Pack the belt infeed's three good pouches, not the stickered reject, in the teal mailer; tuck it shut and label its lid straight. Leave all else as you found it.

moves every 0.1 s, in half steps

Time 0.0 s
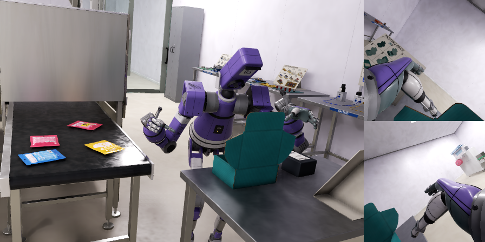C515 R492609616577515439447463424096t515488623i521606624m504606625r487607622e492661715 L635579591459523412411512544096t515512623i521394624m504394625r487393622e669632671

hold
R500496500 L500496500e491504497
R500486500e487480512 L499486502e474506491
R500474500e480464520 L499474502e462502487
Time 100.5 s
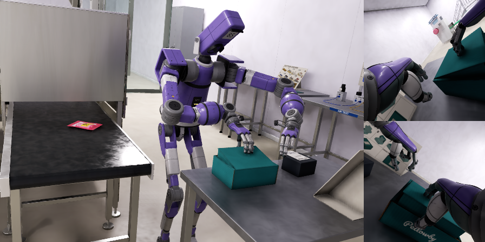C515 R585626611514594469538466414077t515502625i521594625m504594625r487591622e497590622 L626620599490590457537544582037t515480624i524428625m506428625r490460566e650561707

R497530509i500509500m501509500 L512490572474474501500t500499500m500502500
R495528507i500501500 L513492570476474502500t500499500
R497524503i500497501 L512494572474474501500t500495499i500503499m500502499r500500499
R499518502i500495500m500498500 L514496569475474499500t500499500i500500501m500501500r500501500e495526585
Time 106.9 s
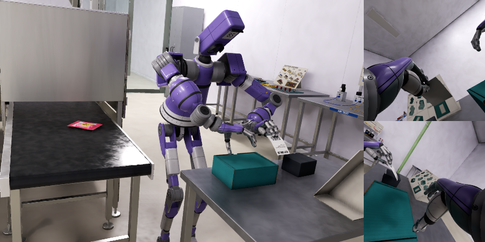C515 R571608572547588499588453498087t515496625i521598625m504598625r487599622e484535611 L620610629542537418484593534000t515461624i524449625m506448624r490458556e643588730

L417494436501506503500e465544430
L418494437504506501500t500496499e462540429
L417496436504506501500r500500501e456538427
R502502501 L414498437504504501500e450536425
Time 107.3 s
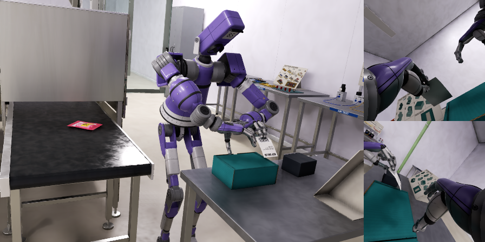C515 R571608572547588499588453498087t515496625i521598625m504598625r487599622e484535611 L602609615539540417484592536000t515461624i524449625m506449624r490458558e635598714

R516504503e503510499 L413508439506504502500e443532427
R531510507e510522497 L416518443509504505500e439530434
R549514511e518530496 L427532455514502507500e440526447
R556518516e525534496 L445544470518500509500e451522464
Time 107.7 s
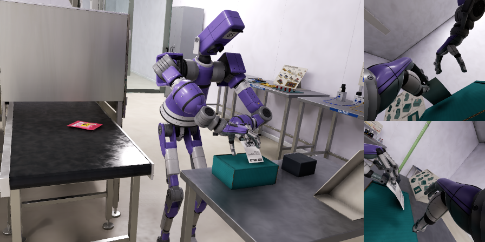C515 R576610573547588499588453498087t515496625i521598625m504598625r487599622e487539611 L586611604536545418482590541000t515461624i524449625m506449624r490458558e622604700

R552514514e524528498 L467542486516500508500
R541512510e520526499 L485534499514502507500
R523506506e508514501 L497520503
Re500508500 L502508501504500501500
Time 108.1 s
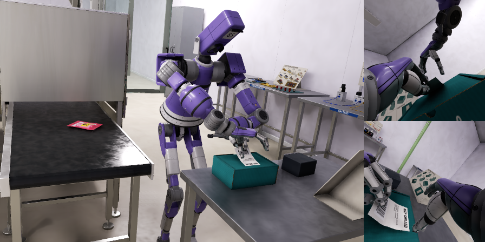C515 R586613576547588499588453498087t515496625i521598625m504598625r487599622e491544610 L580620601533556424478583551000t515461624i524449625m506449624r490458558e618606698

L500500500
hold
R504500501
R526502511
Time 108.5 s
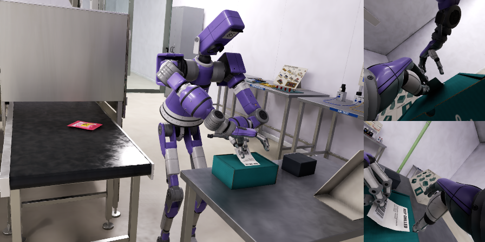C515 R587613576547588499588453498087t515496625i521598625m504598625r487599622e491545610 L580620601533556424478583551000t515461624i524449625m506449624r490458558e618606698

R548508521
R556522527
R553534523 Li500501500
R533538514
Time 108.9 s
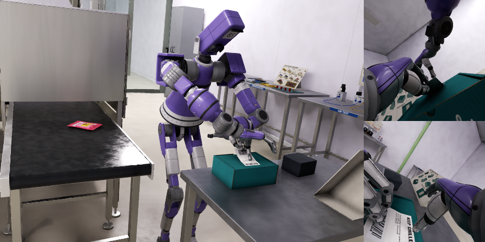C515 R597617581547588499588453498087t515496625i521598625m504598625r487599622e499549611 L580620601534556424477583551000t515461624i524449625m506449624r490458558e618606698

R513532507
R500518500
hold
Rt499499499
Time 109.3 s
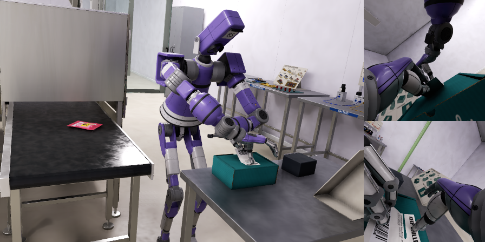C515 R599621582547588499588453498087t516496625i521598625m504598625r487599622e500552611 L580620601534556424478583551000t515461624i524448626m506449624r490458558e618606698

hold
Rt499498499
hold
Lt500496499
Rt498498500 Lt500499500i500501500m500501500
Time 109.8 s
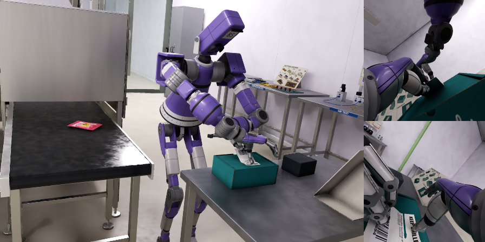C515 R599621582546589499589454498087t516496624i521598625m504598625r487599622e501552611 L580621601533556424478583551000t515461624i524448626m506449624r490458558e618606698

Lt500501500i500499500m500499500
Lt500502500i500498500m500498500
Lt500502500i500495501m500497500
Lt500503500i500496500m500497500
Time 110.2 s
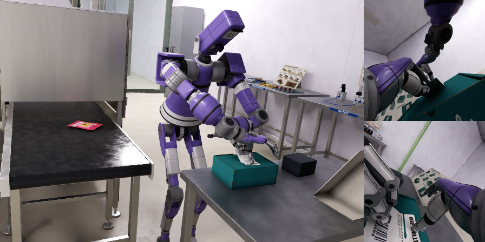C515 R599621582547589499588453498087t515496625i521598625m504598625r487599622e501552611 L580620601533556424478583551003t515464624i524445626m506446624r490458558e618606698

Lt500506500i500492500m500494500r500500501
Rt498497499 Lt500513500i500487500m500488501r500501504
Lt500520499i500484500m500484501r500501505
Lt500524498i499485499m500482501r500501505
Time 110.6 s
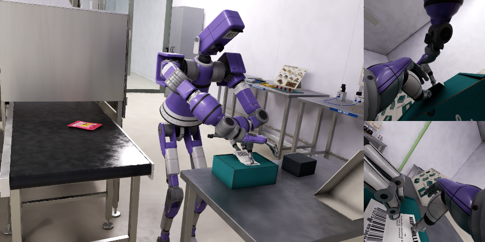C515 R599621582547589499588453498088t515496624i521598625m504598625r487599622e501552611 L580621601534556424478583551032t516479624i524431626m506433625r490459563e618606698

Lt500520497i499489499r500501504
Lt499514498
hold
Rt498498500 Lt500504500
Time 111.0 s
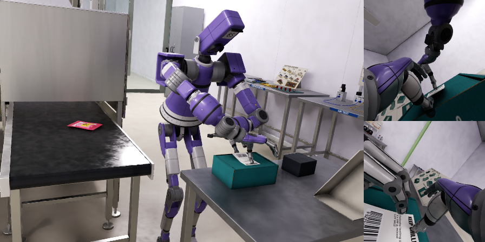C515 R599621582547589499588453498088t515495624i521598625m504598625r487599622e501552611 L580620602533556424478583551055t515493622i523423625m506423626r490460566e618606698

L499502502t500501501
L495498515t500499501
L489496532t500498501
L494498551496500499500t500496500
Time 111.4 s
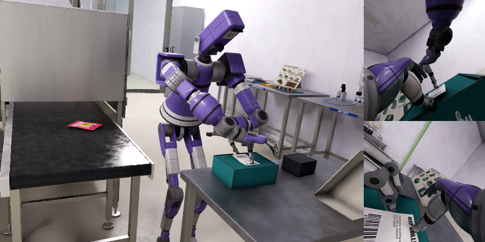C515 R599621582547589499588453498088t515495625i521598625m504598625r487599622e501552611 L578620606533556424478583551053t515491623i523423625m506423626r490460566e618607700

L508504562494500498500t500493501
L529520555491500497500t500493501e531498545
R497508501 L544536537491500497500
R494506511t499497499 L536542513495500496500
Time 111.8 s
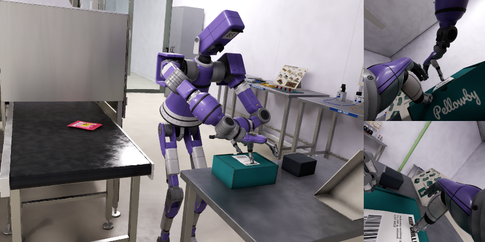C515 R599621582546589499589454498087t514496625i521598625m504598625r487599622e500552611 L584623616534551421479586547047t515485624i523423625m506423626r490460566e623607709

R488506521 L516536497
R482506534 L503522492
R478506543t503496499 Lt500499500
R479506548
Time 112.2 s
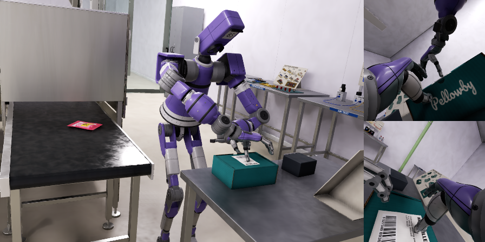C515 R595621590547588499588453498088t512495624i521598625m504598625r487599622e493553610 L585628616535550421480587546045t514483624i523423625m506423626r490460566e623608710

R479506548t504497499
R479506548t505497499
R479504546
R482504538
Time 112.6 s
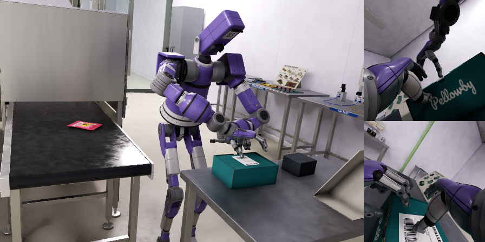C515 R591621599547588499588453498089t515494623i521598625m504598625r487599622e484556611 L585628616535550421480586546045t515483624i523423625m506423626r490460566e623608710

R487502531t502498500 Lt501501501
R491502518
hold
Lt501501500
Rt500500501
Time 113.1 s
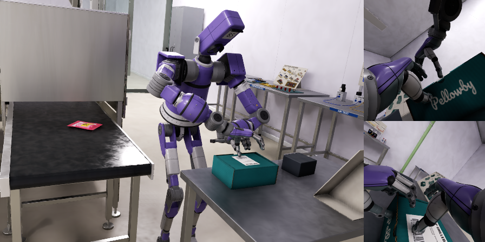C515 R589621603547588499588453498089t517494624i521598625m504598625r487599622e480558611 L585628616535550421480586546045t515483625i523423625m506423626r490460566e623608710

hold
R501498498 L502500501t501503500i500498500m500497500
R501480498t499500500 L508494513t501510500i500492500m500492500
R494458498 L516486531t501518499i500487500m500487500
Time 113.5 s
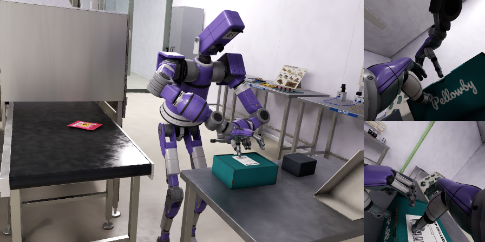C515 R589620602547588499588453498089t516494625i521598625m504598625r487599622e480556611 L586628617535550421480586546051t516486625i523420625m506420626r490460566e624607711

R472444490t499501500 L529476544t500516500i500485500m500485500e535478534
R445444480 L540470548t499509500e545468541
R427456472 L553468542e548460545
R422472470 L558470534e546458544
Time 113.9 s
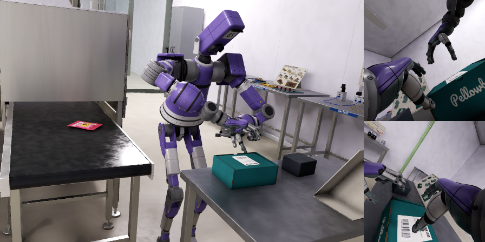C515 R582609600547588499588453498088t516495625i521598625m504598625r487599622e472544612 L593623626535550421480586546080t515501625i523406625m506406626r490460566e633601720

R418476469 L563468531e545452546
R417478470 L563470531e541450546
R414476467 L565468532e538446548
R418478469e449472524 L561470530e534446548
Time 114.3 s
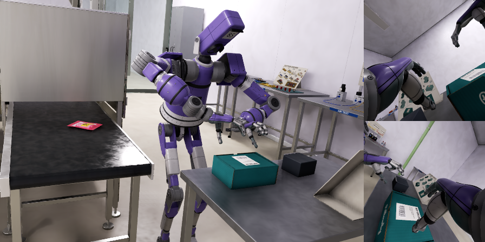C515 R561604592547588499588452498088t516495625i521598625m504598625r487599622e460535617 L608615633535550421480586546081t515501625i523406625m506405626r490460566e642590730

R431480473e453486524 L553474525e526452541
R445486480e464494519 L540480519e516462531
R468492489e479496512 L524488511
Re495500502
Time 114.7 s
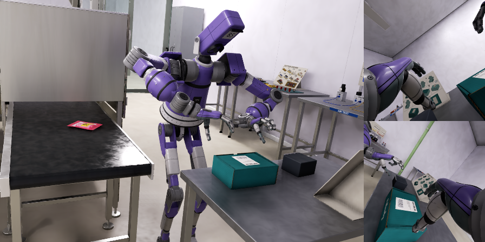C515 R550600588547588499588453498088t516495625i521598625m504598625r487599622e452533621 L617611638535550421480586546081t515501625i523406625m506405626r490460566e646582737

hold
hold
L500502500
R500500500
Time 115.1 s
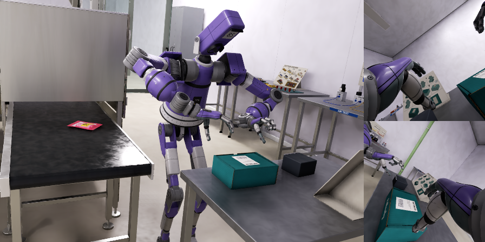C515 R550600588547588499588453498088t516495625i521598625m504598625r487599622e452534621 L617611638535550421480587546081t515501625i523406625m506405626r490460566e646582737

hold
hold
hold
hold
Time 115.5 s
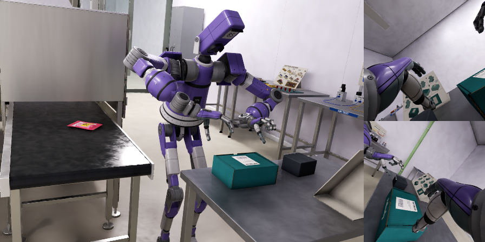C515 R550600588547588499588453498088t516495625i521598625m504598625r487599622e452534621 L617611638535550421480587546081t515501625i523406625m506405626r490460566e646582737

hold
hold
hold
hold
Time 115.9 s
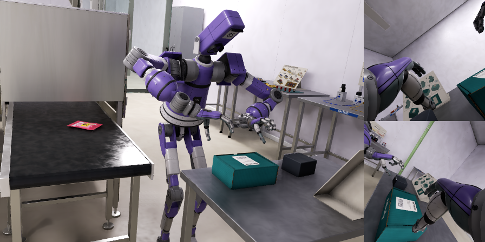C515 R550600588547588499588453498088t516495625i521598625m504598625r487599622e452534621 L617611638535550421480587546081t515501625i523406625m506405626r490460566e646582737

done
